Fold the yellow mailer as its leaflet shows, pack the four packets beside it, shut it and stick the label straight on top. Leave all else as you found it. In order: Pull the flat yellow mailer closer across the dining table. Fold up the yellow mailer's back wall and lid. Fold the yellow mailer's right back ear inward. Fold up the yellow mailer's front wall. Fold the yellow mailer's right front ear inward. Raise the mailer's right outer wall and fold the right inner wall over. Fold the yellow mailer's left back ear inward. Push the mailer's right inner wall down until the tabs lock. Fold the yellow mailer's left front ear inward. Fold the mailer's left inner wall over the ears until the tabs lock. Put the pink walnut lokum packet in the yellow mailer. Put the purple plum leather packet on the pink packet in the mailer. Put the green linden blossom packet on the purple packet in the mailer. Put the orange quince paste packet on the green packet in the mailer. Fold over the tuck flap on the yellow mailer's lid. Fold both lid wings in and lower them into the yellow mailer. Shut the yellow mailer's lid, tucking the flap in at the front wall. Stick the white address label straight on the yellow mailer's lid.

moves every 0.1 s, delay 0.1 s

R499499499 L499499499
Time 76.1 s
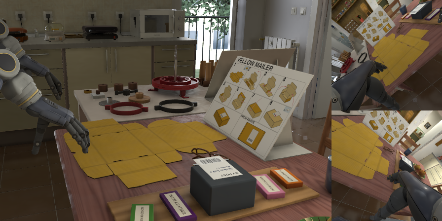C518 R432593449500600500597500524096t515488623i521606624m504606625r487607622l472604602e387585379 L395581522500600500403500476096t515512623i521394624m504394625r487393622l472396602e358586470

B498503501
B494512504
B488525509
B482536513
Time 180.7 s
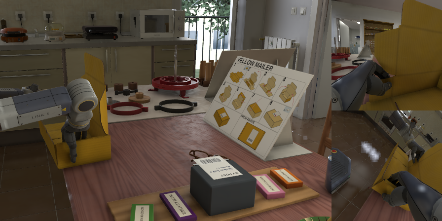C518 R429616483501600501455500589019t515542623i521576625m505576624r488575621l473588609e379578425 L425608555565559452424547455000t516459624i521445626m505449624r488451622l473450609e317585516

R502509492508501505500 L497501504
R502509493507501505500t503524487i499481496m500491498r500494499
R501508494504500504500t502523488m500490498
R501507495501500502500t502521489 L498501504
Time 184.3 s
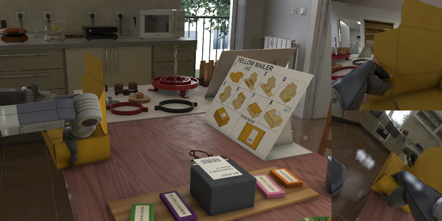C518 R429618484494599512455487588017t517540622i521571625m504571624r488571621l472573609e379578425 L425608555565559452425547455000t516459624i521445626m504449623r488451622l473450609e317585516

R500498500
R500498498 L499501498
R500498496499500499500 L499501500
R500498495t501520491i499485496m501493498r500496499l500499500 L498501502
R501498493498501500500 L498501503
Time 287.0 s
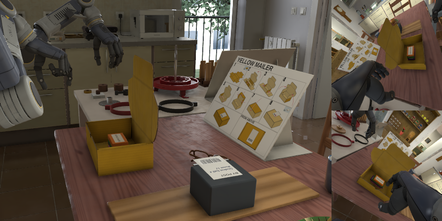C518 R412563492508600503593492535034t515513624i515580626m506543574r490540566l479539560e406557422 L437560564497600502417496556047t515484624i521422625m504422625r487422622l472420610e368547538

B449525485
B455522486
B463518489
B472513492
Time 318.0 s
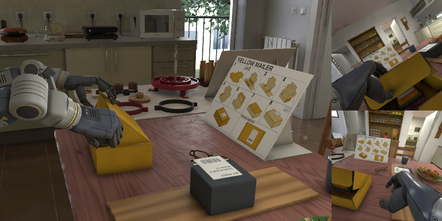C518 R462586442505584554596482520023t515521624i515573625m506543574r490540566l479539560e366582417 L449584509556582493418555486042t515480624i521423626m504423625r488420622l472427609e326582500

R503498496492488494500
R502498496493489494500t501499500i500501500
R502499497494491494500 Lt501498500
R501499498495493495500t500498500i500501500
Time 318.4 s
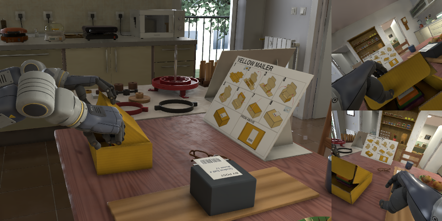C518 R463585440504589545589476538024t515520624i515574625m506543574r490540566l479539560e371581417 L449584509556582493418555486042t514480624i521423626m505423625r488420622l472427609e326582500

R500499498497495497500
R500499499498496498500
R500499500
hold
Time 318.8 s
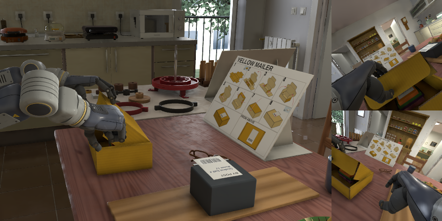C518 R464585440505591542585474546026t515519624i515575625m506543574r490540566l479539560e373581417 L449584509556582493418555486042t515480624i521423626m505423625r488420622l472427609e326582500

hold
L497505500500500498500t500499500i500502500
L495509500501500496500t500501500i500501500m500501500
L493512500501500495500i500499500m500499500r500502500
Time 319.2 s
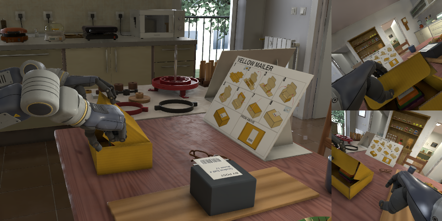C518 R464585440505591542585474546026t515518624i515575625m506543574r490540566l479539560e373581417 L449585509558581493419557486042t515480624i521423626m505423625r488420622l472427609e324583501

L492513500501500496500i499500500r500503500
L493513499i500501500r500503500
L494512499t500499500m499501500r500504500l500499500
L495510500500500502500t500496500i500504499m499502500r500505500
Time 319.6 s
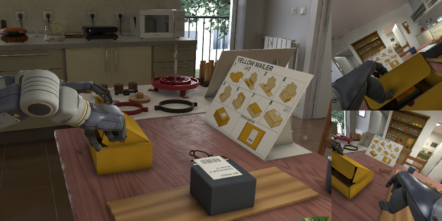C518 R464585440505591542585474546026t515518624i515575625m506543574r490540566l479539560e373581417 L446589509562578494422561487045t515481624i521421626m505422625r488423622l472427609e318583503

L495509500499500504500r500501500
L496508500498500507500
L496508500498500510500i499502500m500501500r500501500
L496506500499499512500
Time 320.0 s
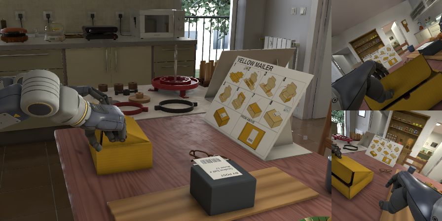C518 R464585440505591542585474546026t515518624i515575625m506543574r490540566l479539560e373581417 L444592508557582492418556486042t515480624i522423625m504422625r488424622l472426609e319583502

L496505499499499514500t500499500i500501500r500501500
L496503498499499516500m500501500r500500499
L496502496500499517500t500502500i501499500m500501500r500499500
L496501495500498518500t500503500i500497500m500499500r500498500l500498500e528494486
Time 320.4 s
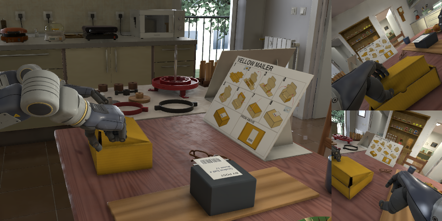C518 R464585440505591541585474546026t515518624i515575625m506543574r490540566l479539560e373581417 L442594507539592492408537484042t515479624i521424625m504420626r488424621l472426609e327582500

L497501494500499519500t500502500i500499500m500502500r500499500l500499500
L498502495499500519500t500502500i500498500m500501499r500498500l500498500
L500503499498500518500t500504500i500498500m500500499r500496500l500497500
L500503500497500518500
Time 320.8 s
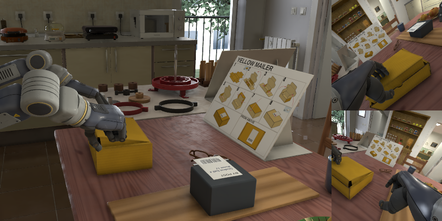C518 R464585440505591542585474546026t515518624i515575625m506543574r490540566l479539560e373581417 L441595505512599492402511483046t515481624i522422625m504418625r488422622l472424609e340578494

L501502500497500519500i500499500r500498500
L501502500497500518500l500499500
L500504500497500515500
L499507500498500510500
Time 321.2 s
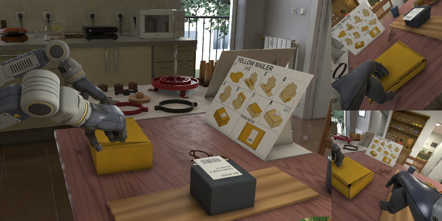C518 R464585440505591542585474546026t515518624i515575625m506543574r490540566l479539560e373581417 L441596505486598487403484483051t515484624i522420625m504417625r488419622l472422609e354571493

L499508500499500506500m501501501
L499500501
L498490502t500499500i500501500m501502501
L498482508500501497500t500501500m500502500l500498500
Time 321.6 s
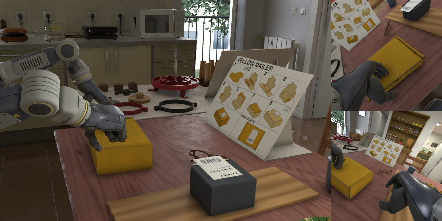C518 R464585440505591542585474546026t515518624i515575625m506543574r490540566l479539560e373581417 L440597505478596486405475483051t515484624i522420625m504418625r488419622l472421609e357569493

L498480517501503493500i499501500m500503500r500502500l500497500
L497482528501504488500
L496482536500506485500t500499500i500502500m500503500r500502500l500500499
L495484540500507484500t501495500i500502500m500501500l500501500
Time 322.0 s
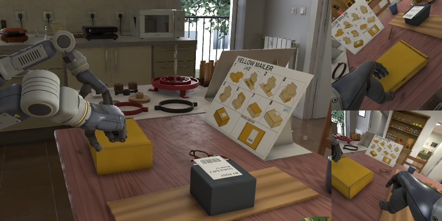C518 R464585440505591542585474546026t515518624i515575625m506543574r490540566l479539560e373581417 L440589514490599488401488488049t515485624i521421625m504421625r488421622l472419610e355571497

L496485542500507483500t500498500i500502500m500502500r500502500l500502500
L496485542500507482500t501496500i500502500e496503512
L495486540499507483500t500499500i500502500m500503500r500503500l500502500
L496490532499505487500t500497500m500501500
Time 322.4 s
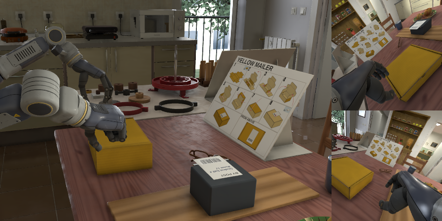C518 R464585440505591542585474546026t515518624i515575625m506543574r490540566l479539560e373581417 L440583532514598487401514499043t515482624i521424625m504423625r488423622l472421609e352573502

L497493523500504491500t500501500i500501500
L498496511500502495500t500501500m500501500
L499498503t500501500
hold
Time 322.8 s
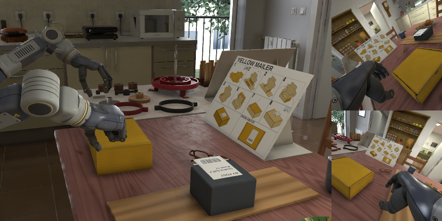C518 R464585440505591541585474546026t515518624i515575625m506543574r490540566l479539560e373581417 L439580541525596486403526503042t515481624i521425625m504424625r488424622l472422609e352573505

hold
hold
hold
B505500497
B514500492
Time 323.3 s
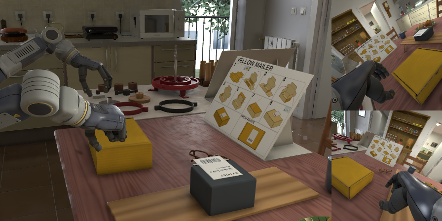C518 R464585440505591542585474545026t515518624i515575625m506543574r490540566l479539560e374581417 L440580541525596486403526504042t515481624i521425625m504425625r488424622l472422609e353573505

B524499486
B532498480
B540498475
B546498472
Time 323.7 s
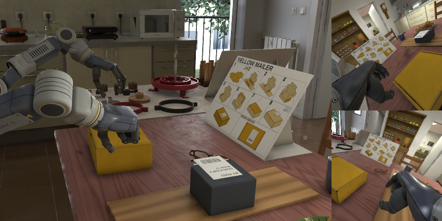C518 R476585435508591541588474540026t515518624i515575625m506543574r490540566l479539560e384581419 L458580538524596484404526509042t515481624i521425625m504425625r488424622l472422609e369573507

B551497470
B553497468
B554497467
B553497467
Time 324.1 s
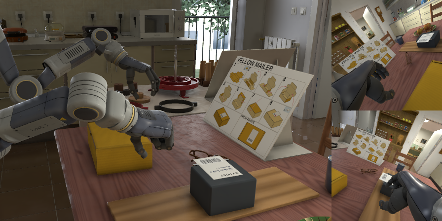C518 R496585427511591540591475532026t515518624i515575625m506543574r490540566l479539560e403581419 L488580531522596482405526518042t515481624i521425625m504425625r488424622l472422609e396573509

B550497469
B545497472
B539498476
B532499480
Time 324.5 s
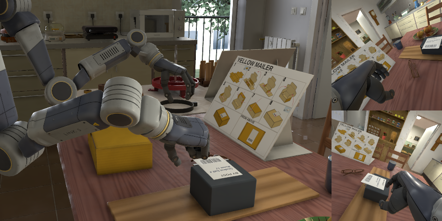C518 R513585418515591539594475524026t515518624i515575625m506543574r490540566l479539560e419581418 L514580522520596480407525527042t515481624i521425625m504425625r488424622l472422609e421573508

B524499485
B515499491
hold
hold
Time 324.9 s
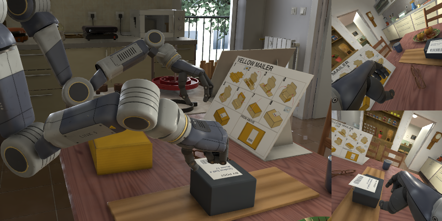C518 R519585414516591539595475521026t515518624i515575625m506543574r490540566l479539560e425581417 L523580518520596480408525530042t515481624i521425625m504425625r488424622l472422609e429573507

B500500500
L499500497500502499500l500501500
L502501492500504497500r500501500
L502501484499507495500t500499500i500501500
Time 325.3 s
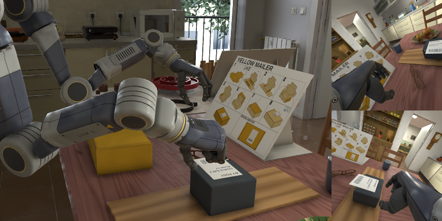C518 R518585414516591539594475521026t515518624i515575625m506543574r490540566l479539560e425581417 L523580516521595479409527532042t515481624i521425625m504425625r488424622l472422609e429574507

L500501478499509493500
L499501473498511490500t500496500i500502500m500501500
L499501470497513489500t500499500i500500501m499500500l501501500
L500503468497515489500t500496500i500502500m500502500
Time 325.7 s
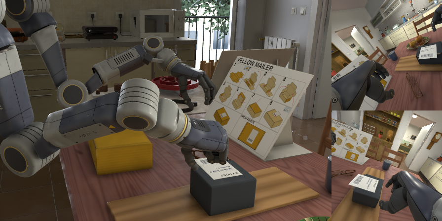C518 R518585414516591539594474521026t515518624i515575625m506543574r490540566l479539560e425581417 L523581504530591472421540546038t515479624i521426626m504426625r488425622l472423609e424576507

L501503468496515489500t500499500i500501500m500501500r500501500
L501503468495514490500t500501500l500501500
L500503467494514490500
L500504468494514491500t500501500
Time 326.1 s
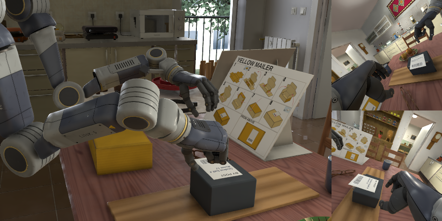C518 R519585414516591539594474521026t515518624i515575625m506543574r490540566l479539560e425581417 L525582489536584459440555558038t515479624i521427626m504427625r488426622l473424609e423576506

L500505470494514492500m500501500r500501500l500501500
L500506471493514492500
L499510473493513493500e510494494
L498516475494513494500
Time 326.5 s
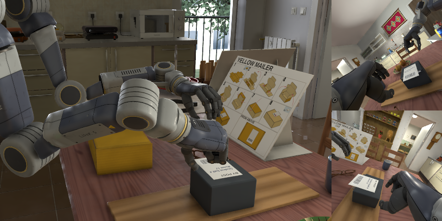C518 R519585414516591539594474521026t515518624i515575625m506543574r490540566l479539560e425581417 L525585476535575443460567563037t515479624i521427626m504427625r488427622l473425609e426575505

L496523475494514496500
L496530477494514497500
L496533480495513497500
L496522488497508498500
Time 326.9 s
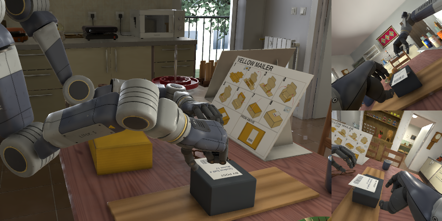C518 R519585414516591539594474521026t515518624i515575625m506543574r490540566l479539560e425581417 L523597465526567431477574563037t515479624i521427626m504428625r488427622l473425609e434570505

hold
hold
hold
L501501490i500501500r500502500l500502500
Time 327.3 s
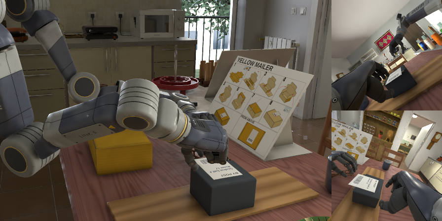C518 R518585414516591539594474521026t515518624i515575625m506543574r490540566l479539560e425581417 L523599464525567430479575563037t515479624i521427626m504428625r488427622l473425609e435570506

L503502479t500495499i500503499m500501499r500504500l500504500
L504501475t500497500i500504500m500503500l500503500
L505500476t500494499i500503499m500502499r500505500l500505500
L504499483500499500500t501486497i500507499m500504500
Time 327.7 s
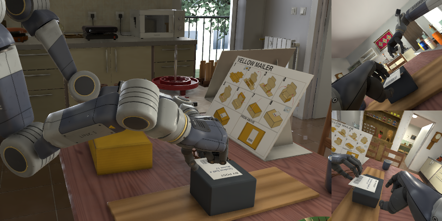C518 R519585414516591539594474521026t515518624i515575625m506543574r490540566l479539560e425581417 L525600454524567430478574563031t515476624i521431625m504430625r488431622l472429609e437568503

L502498491t500497500i500504500m500504500r500505500l500505500
L500497498t500499501
L499495501500500500500t499502502i500502501m500504501r500505500l500505500
L498495502t500499501i500504500m500504500
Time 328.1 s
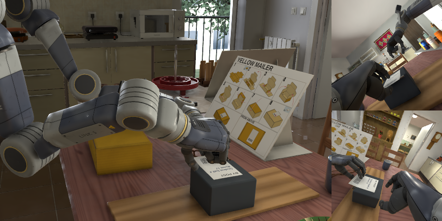C518 R519585414516591539594474521026t515518624i515575625m506543574r490540566l479539560e425581417 L526599451525567430478574563022t515471624i521435625m504434625r488436622l472434609e437567502

L498495502t500497500i500504500m500505500r500505500l500505500
L498495502t500496500i500505500m500505500l500504500
L498495502t500496500i500504500m500505500r500505500l500505500
L498496501t500496500i500505500m500505500r500505500l500506500
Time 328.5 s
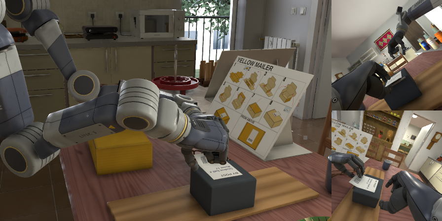C518 R519585414516591539594474521026t515518624i515575625m506543574r490540566l479539560e425581417 L526597452525567430478574563012t515467624i521440625m504440625r488441622l472440609e436568502

L499496500t500496500i500505500m500505500r500505500l500506500
Lt500496500i500505500m500505500r500505500l500506500
L499498501t500496500i500505500m500505500r500504500
Lt500495500i500505500m500505500
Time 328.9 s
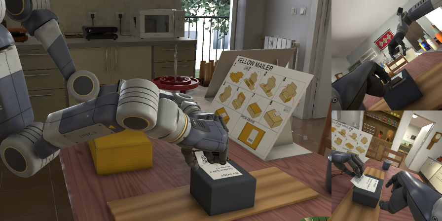C518 R519585414516591539594474521026t515518624i515575625m506543574r490540566l479539560e425581417 L526596452525567430478574563002t515463624i521446625m504446625r488447622l472447609e436568501

Lt500495500
Lt500495500
Lt501488495i499507497m500503498r500505499l501504500
Lt502476489i499513494m500507496
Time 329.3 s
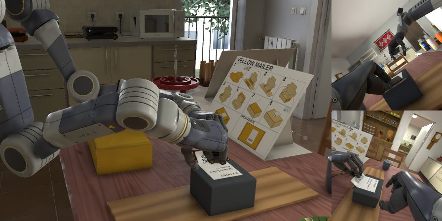C518 R519585414516591539594474521026t515518624i515575625m506543574r490540566l479539560e425581417 L525596452525567430478574563000t515461625i521448626m504448626r488448622l472448609e436568502

Lt504468483i498518491m500509494r501506497
Lt504469484i499517492r501505498
Li498517492m501509496
Lr500503499
